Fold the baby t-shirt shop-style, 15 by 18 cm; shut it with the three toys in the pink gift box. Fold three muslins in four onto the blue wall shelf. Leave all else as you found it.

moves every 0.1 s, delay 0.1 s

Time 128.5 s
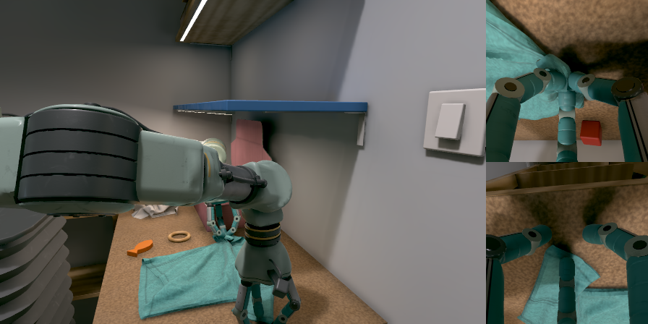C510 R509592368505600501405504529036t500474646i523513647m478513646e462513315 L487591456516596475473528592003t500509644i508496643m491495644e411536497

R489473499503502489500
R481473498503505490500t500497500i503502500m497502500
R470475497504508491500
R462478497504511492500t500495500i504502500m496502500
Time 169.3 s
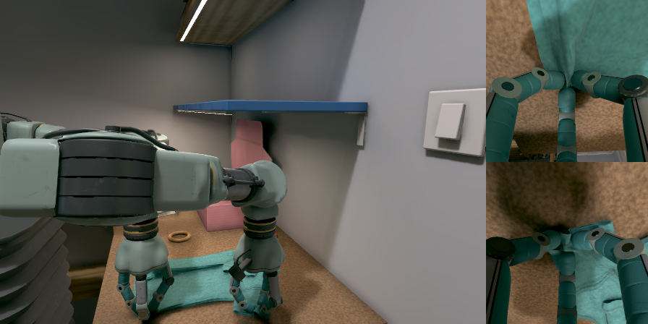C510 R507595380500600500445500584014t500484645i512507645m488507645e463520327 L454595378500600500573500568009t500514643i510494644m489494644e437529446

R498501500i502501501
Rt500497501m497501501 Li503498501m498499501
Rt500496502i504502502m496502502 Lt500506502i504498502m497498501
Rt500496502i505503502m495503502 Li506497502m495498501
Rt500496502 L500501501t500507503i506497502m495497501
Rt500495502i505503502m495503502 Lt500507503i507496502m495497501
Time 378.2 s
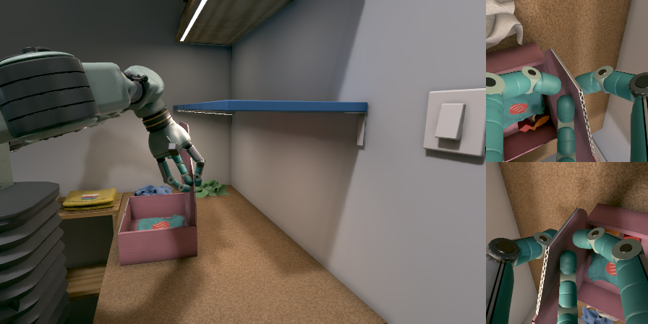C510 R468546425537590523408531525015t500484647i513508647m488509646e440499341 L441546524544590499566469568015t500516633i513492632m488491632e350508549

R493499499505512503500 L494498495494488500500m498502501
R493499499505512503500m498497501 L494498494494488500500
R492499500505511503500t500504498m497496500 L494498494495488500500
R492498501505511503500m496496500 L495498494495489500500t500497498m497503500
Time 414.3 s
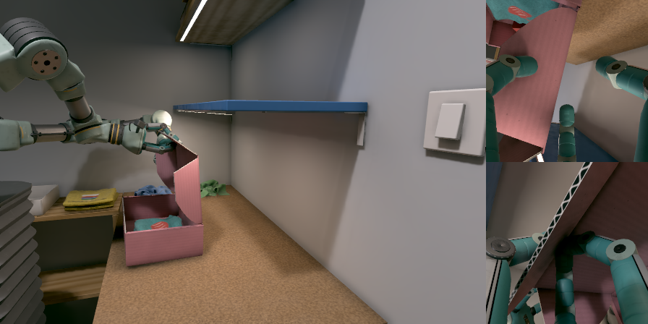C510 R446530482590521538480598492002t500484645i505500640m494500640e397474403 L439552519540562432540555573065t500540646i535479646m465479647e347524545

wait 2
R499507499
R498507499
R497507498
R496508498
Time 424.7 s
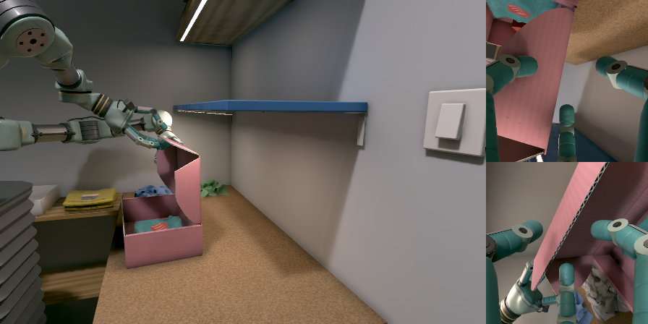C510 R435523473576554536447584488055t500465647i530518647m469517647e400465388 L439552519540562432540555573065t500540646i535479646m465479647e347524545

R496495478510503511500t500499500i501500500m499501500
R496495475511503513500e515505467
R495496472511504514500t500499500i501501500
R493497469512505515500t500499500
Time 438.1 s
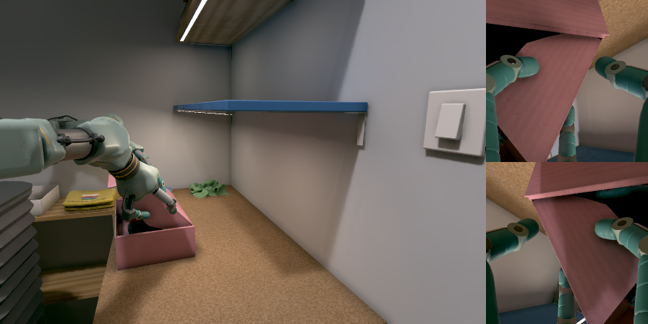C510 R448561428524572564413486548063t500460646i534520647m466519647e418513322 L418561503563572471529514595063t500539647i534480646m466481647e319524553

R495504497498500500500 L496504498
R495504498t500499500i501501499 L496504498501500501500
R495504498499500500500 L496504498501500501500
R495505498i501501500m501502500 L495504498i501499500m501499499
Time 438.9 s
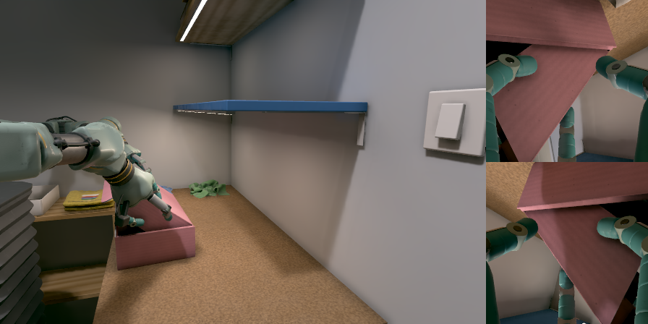C510 R446565427524574562413488548066t500460646i536521646m464521647e418514321 L415565502561574472529512595066t500540647i536479646m464479646e318525553

R496504498 L496505498500499500500
R496505498m502501499 L496505498
R496505498500501499500 L497505498m503501500e501498500
R497504499t500499500 L497504498
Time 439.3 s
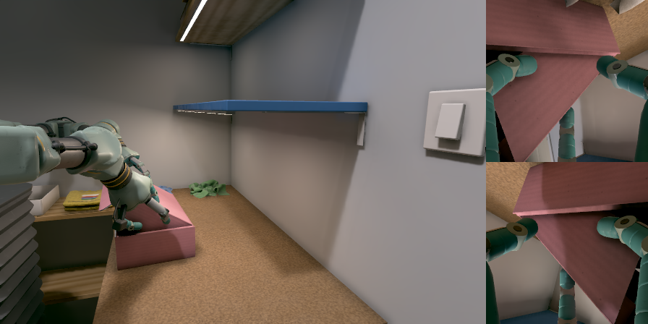C510 R444567426525574562413488549066t500460646i536521646m465521646e418514321 L414567502561574473528512595067t500541647i536479646m463479646e317526553

R497503499m501500500 L497504498501499499500
R497503499 L497504498
R498502499 L498503498m504501500
Li500499501m504501501
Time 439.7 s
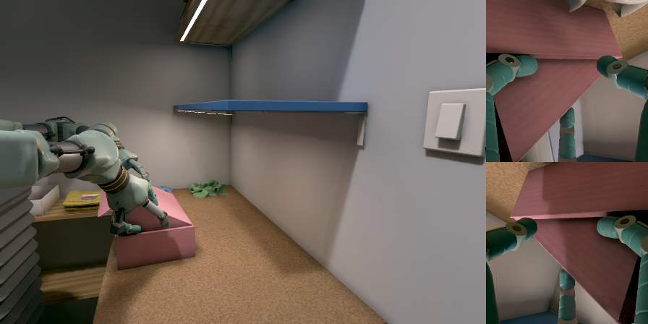C510 R444568426526574562414489549067t500459646i536520646m464521646e418515320 L413569502562574474527511596067t500541647i535480646m463479646e316525553

hold
Lm505501500
Ri499501501m501499501 Li502498501m505501500
hold
Li503498501
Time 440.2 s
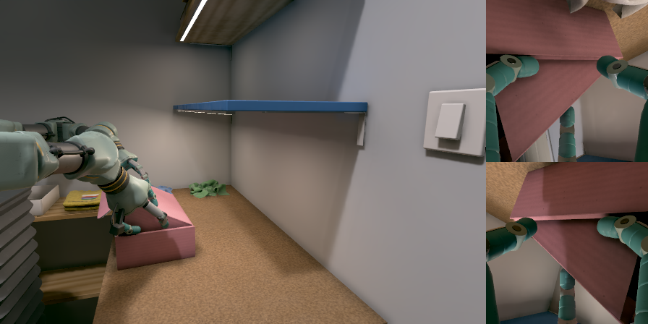C510 R444569426526574562414489549067t500459646i536521647m464521647e418516320 L413569501562574473527511595066t500541647i534480646m464479647e316525553

Ri498501500 Lm505502499
hold
Li504497501
Lm505501499
Ri498501499
Ri498500499 Li504497501m505501499
R500498499t500501500
R501495497m501499499 Li505497501
R502490494t500502500i497498500m504498499
R503484492t500507499i491495498m510494498
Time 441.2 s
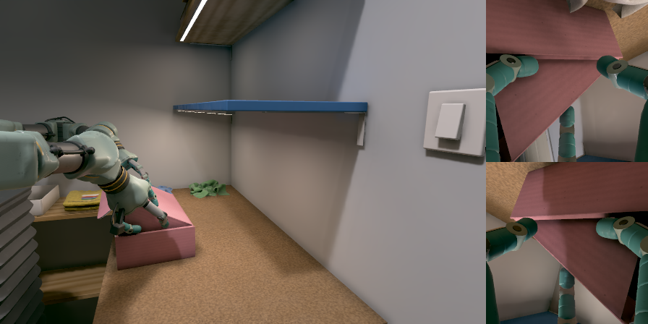C510 R444568426526574562414489549065t500459646i535520646m465520647e418515320 L413569501562574473528511595065t500541647i535480646m464479647e316525553

R502478492t500513497i483490495m517490495 Lm505502499
R501475493t500521494i475485490m525485490
R497472495501500500500i481489492m519489492 Li505496501
R493470497502500500500t500494503i507504505m492505505
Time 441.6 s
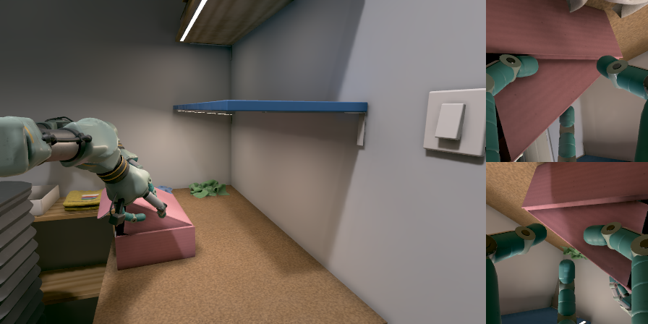C510 R445561423526574562414489549031t500473643i519511642m481511642e417511318 L413569501562574473528511595065t500541647i535480646m464480647e316525553

R489470498502499501500t500490505m485509508 Li506496501
R486471499503499501500t500492505i512507507m488507507e495486494 Lm505501499
R484477499503499501500t500500501i501501501m499500501
R483483499503499501500t500505499i492496498m508495498
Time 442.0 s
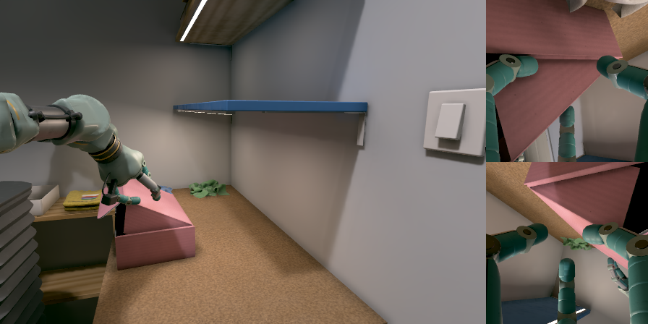C510 R442550423525573564413487548041t500470646i524514646m476514646e415506315 L413569502562574474528511595065t500541647i535480646m465480646e316525553

R481490502503499501500t500502500i498499500m502499500
R480494506503499501500t500508498i492495497m508496497
R476498513503498502500t500502500i500500501m500500501 Li506496501
R473499520t500504500i499499501m501500501
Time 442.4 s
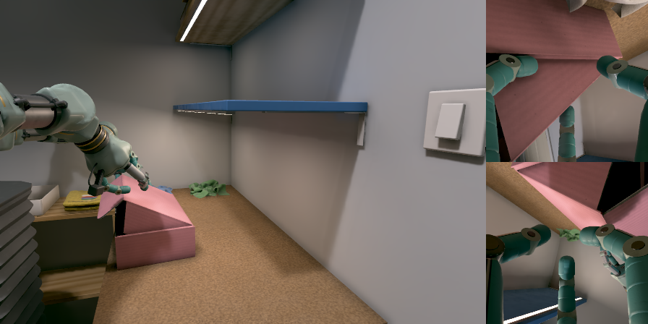C510 R435546424523570567413484547031t500474646i519511645m481511645e414505314 L413569501562574474527511596065t500541647i535480646m465480646e316525553

R469500527502499502500t500502501i500500502m500500502 Li507496501
R467499532502499502500t500503501i498499501m502499501e513497532 Lm504501500
R466499535502499502500t500504500i496498500m504498500e514497538
R467499537502499501500t500504500i496498500m504498500e513495542
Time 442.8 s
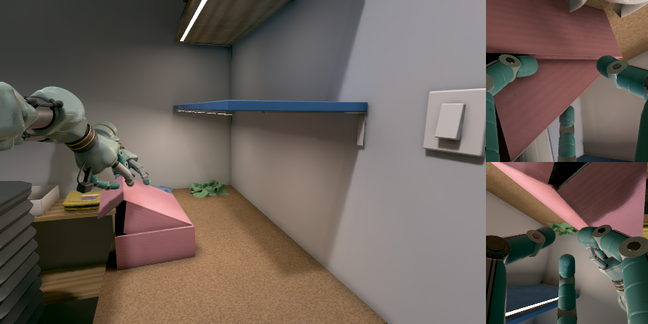C510 R422546435520569570413480545025t500479646i517510647m483510647e419504326 L413569502562574474527511596065t500541647i535480646m465480646e316525553

R467499536t500505500i496498500m504498500
R469500534i496498500m503498500
R471501532t500504500i496498500m504498500
R473506531t500502499i496498498m504498498
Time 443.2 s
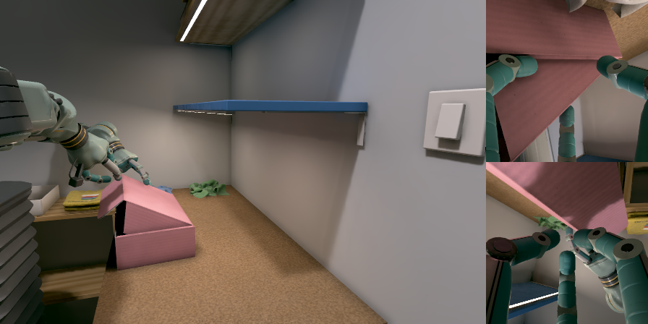C510 R412546448519568571413479544016t500484646i513508647m487508647e422502339 L413569502562574473528511595065t500541647i535479646m465480647e316525553

R474512530t500509496i489493494m511493494e505506544 Lm503501499
R474517530t500503500i497498500m503498500e503509546
R476519529501500500500m501499502e501512544 Li508496502
R479520526t500500502i500500502m500500502e501524539
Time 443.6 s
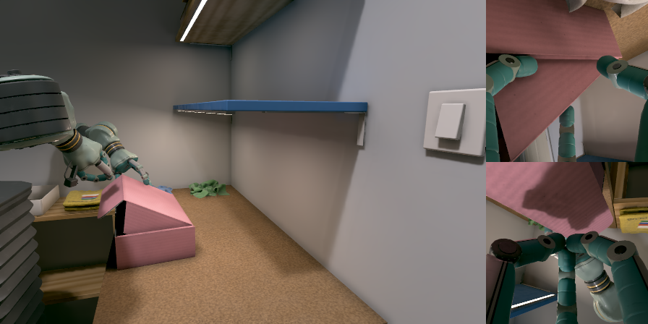C510 R402550460519568571413479544001t500490644i507503644m493504644e424504357 L413569502562574474527511596066t500541647i535479646m465480646e316525553

R484516520t500503501i497499501m503499501e501527529 Lm503501500
R489511513t500504500i496498500m504498500
R494505507t500505500i496498500m504498500
Rt500503499i497498498m503498498 L500502498500500500500i509497501
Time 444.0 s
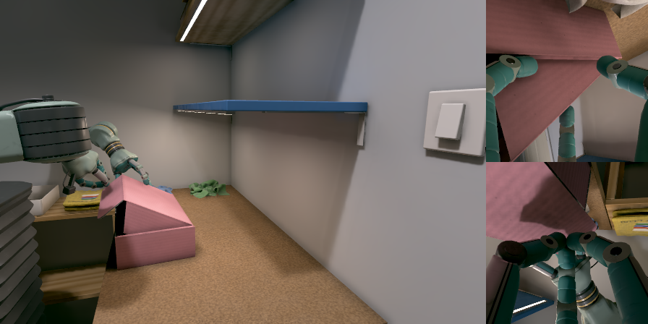C510 R395557469519568571413478544001t500491647i507504647m493504647e424512370 L413569502562574474527511596065t500541647i535479647m465480646e316525553

Rt500504498i494497497m506497497
Rt500505497i493496496m507496496 Lm502500500
Rt500504498
Rt500504498
R500500499 Li509497501
R501501499
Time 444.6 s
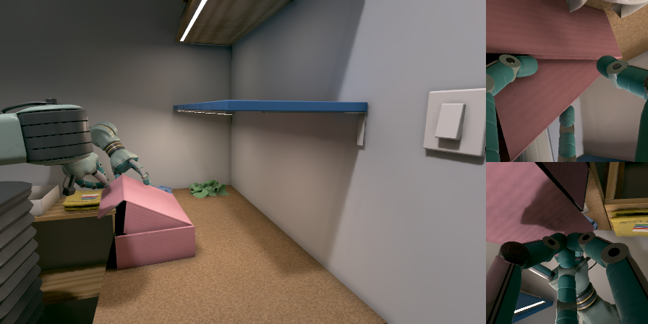C510 R395557470519567571413478544000t500492647i506503647m494503647e424512371 L413569502562574473528511595065t500541647i535479647m465480647e316525553

R502502500
R503503500
R503504500 Li510497501
R503505500i494497497m506497497 Lm501500500
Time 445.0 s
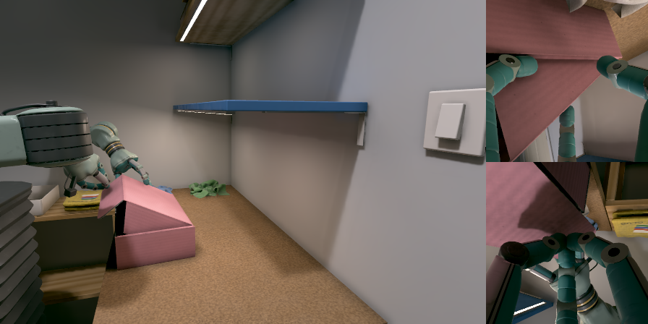C510 R395558470519567571413478544000t500492647i506503647m494503647e424514370 L413569502562574473527512595065t500541647i535479647m465480647e316525553

R503504500
R503504500
R503505500
R502505500i495496497
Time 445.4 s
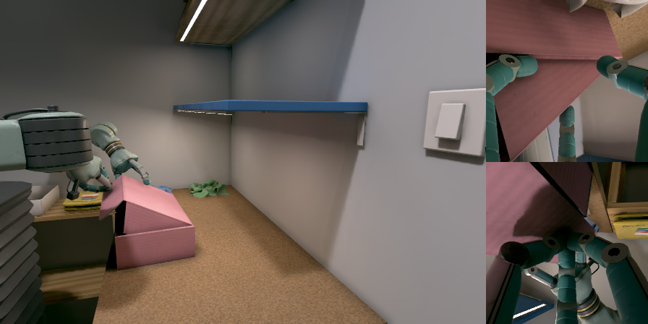C510 R397560470519567571413478544000t500492646i506504647m494504647e424515370 L413569502562574473527511595065t500541647i535479646m465480647e316525553

R503505500
R503504501m505496497
R503505501
R503504501 Li511497501m500499500
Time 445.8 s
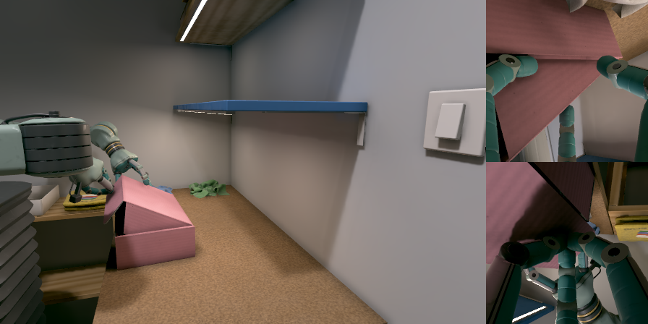C510 R398562471519567571413478544000t500493646i506504647m494504647e425518370 L413569502562574473527511595065t500541647i535480646m465480647e316525553

R504504501t500509495i487492491m513492491
R505504501t500517489i477487482m523486482 Lm499500500
R505504501t500520487i474485478m527484478
R505504502t500513492i481489486m519489486
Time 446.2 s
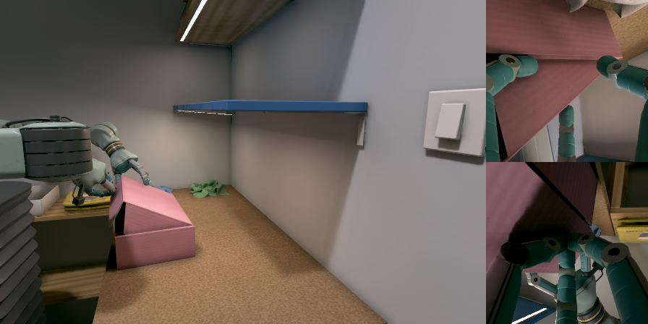C510 R399564471519567571413478544000t500494646i506503646m494503647e425519370 L413569502562574473527511595065t500541647i535480646m465479647e316525553

R505503502t500506497i490494493m511494493e500501500
R504502501t500500499i497498498m503498498 Li512496502
R503501501i497498498
Ri496498498m504498498
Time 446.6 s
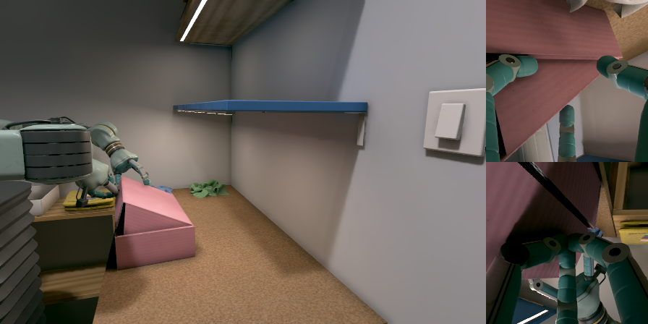C510 R401565472519567571413478544000t500494645i506504647m494504647e425520369 L413569501562574473528511595065t500541647i535480646m465480647e316525553

Rt500506496i488493492m512493492
Rt500514491i478488483m522488483
Rt500519487i473484476m527484476
Rt500515490i478487482m522487482
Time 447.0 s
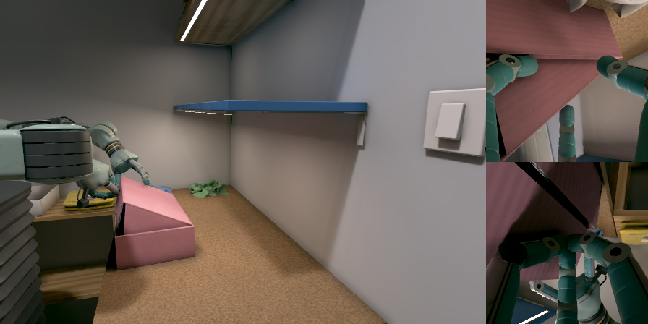C510 R401566472519567571413478544000t500494644i506504646m494504646e425520370 L413569502562574473527511595065t500541647i535480647m465480647e316525553

Rt500508495i486492490m514492490
Rt500501499i495496496m506497496 Li513496501
R501500499500499498500t500498501i499499499m502499499
R501500500500499494500m502499499
R501501500500500491500t500499500i497498498m503498498
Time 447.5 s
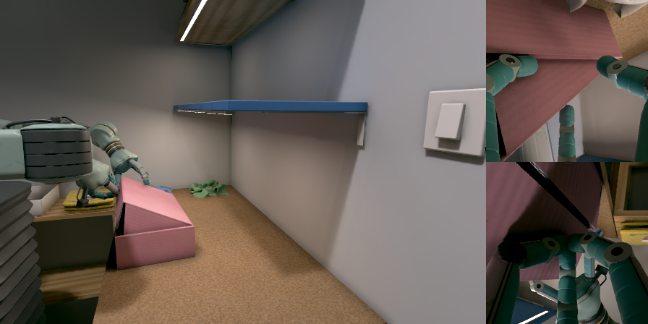C510 R401566472520567571413479544000t500494644i507505646m494505646e425520370 L413569502562574473527511595066t500541647i535480647m465480647e316525553

R501501500500500490500t500507495i486491490m514491490
R499499502500500490500t500515489i476486480m524486479e494466517
R499499502499499490500t500516489i475485478m525486478e486432525
R501498500499500492500t500509494i483490487m517490487e483432524
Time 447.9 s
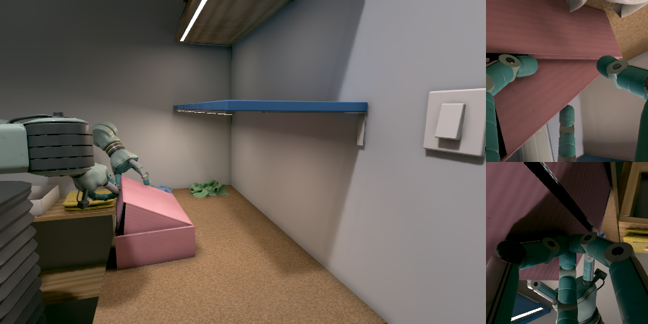C510 R402566473527565571411490544000t500495643i506504645m495504645e424515373 L413569501562574473528511595066t500541647i535479646m465480647e316525553

Rt500491504i504502503m496502503
hold
Rt500491503i504502502m497502502
Rt500494503i500500501m500500501
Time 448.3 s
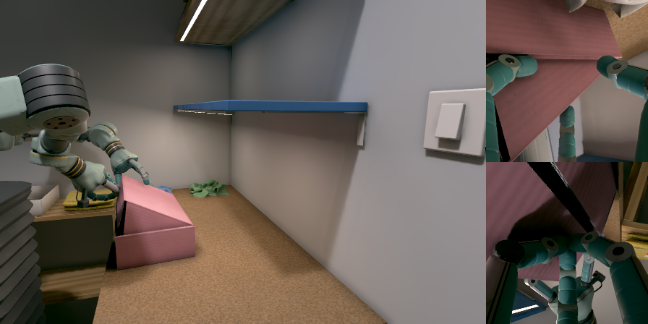C510 R402566473532563571410497543002t500493643i508506647m492506647e420498380 L413569502562574473527511595066t500541647i535479646m464479647e316525553

R502499499i498499500m502499500 Li513496501
Rm503498500 L499502499
Rt500494502i497498497m503498497
R501499499500500500500t500503498i486492490m514491490
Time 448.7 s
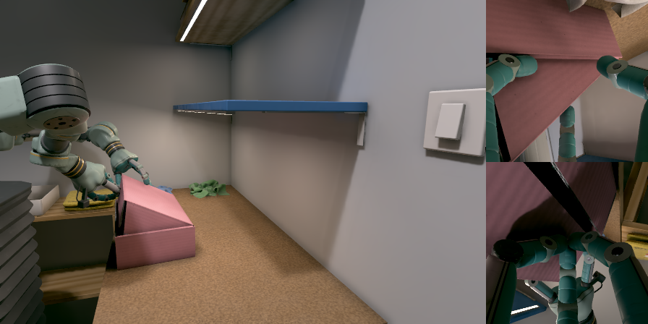C510 R402566473532564570410497543001t500492643i508505647m493505648e420498379 L413569502562574473527511595066t500541647i535479646m464480647e316525553

Rt500512493i477486481m523486480
R501500499t500515491i474485478m526485477 L499502498500500501500
R500501499t500511493i478488482m523488481e502507499 L500502498501500503500i513496502
R499503499499499500500t500504497i486492489m515492489e504511497 L501503498501500505500
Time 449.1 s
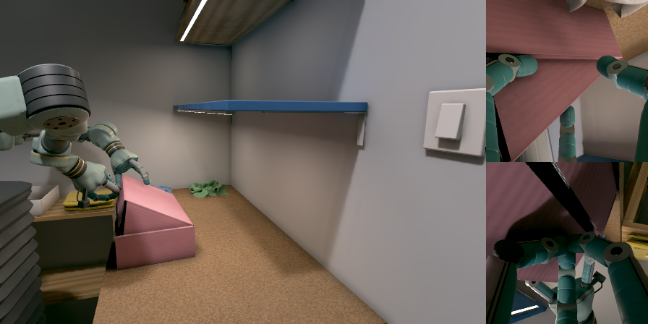C510 R402566473532564570410497543000t500494642i505503645m495503645e420498379 L413569502562574473527512595066t500541647i535480646m464480647e316525553

R499504499t500498501i494496496m507496496e504515498 L501503498501500507500
R499504499499499500500t500493503i501500500m500500499e504516498 L502504498502500508500m501499500
R500505499e505516496 L502504498502500509500
R500505499500499500500t500498501i495497497m505497496e504515496 L501504498502500509500i514496501
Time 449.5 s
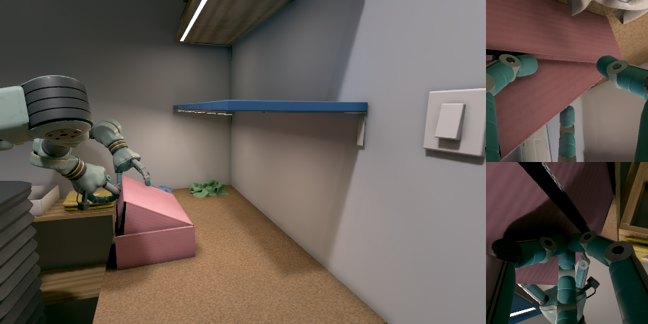C510 R401568473531565570409497542000t500492642i507503645m494504645e421502379 L414569502555579474526512596066t500541647i535479647m464479647e320524552

R500505499500498501500t500506496i484491488m516490488e503514496 L501504498502500509500
R500505499t500514491i476486479m524485479e503514496 L501505498502500509500
R500505500499498501500t500512493i479489483m521488483e504515495 L501505498502500509500m502500500
R501505500t500505497i487493491m513493490e503516496 L501505498502500509500
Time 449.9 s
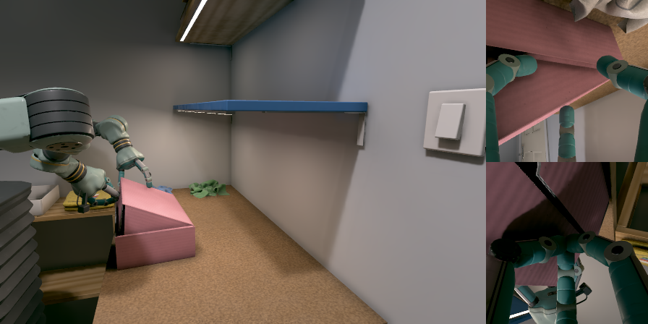C510 R401570472529565570409497541000t500493641i506502643m495502644e422507377 L415570501546586476525514596067t500541647i536479647m464479647e327523552

R501504500499498500500t500498501i495498497m505497497e503515495 L501505498502500508500
R501503500t500493503i502501501m499500501e503514495 L500505498502500507500m502501500
Rm499500501e502513496 Lm503501500
L499505498501500503500i511497500
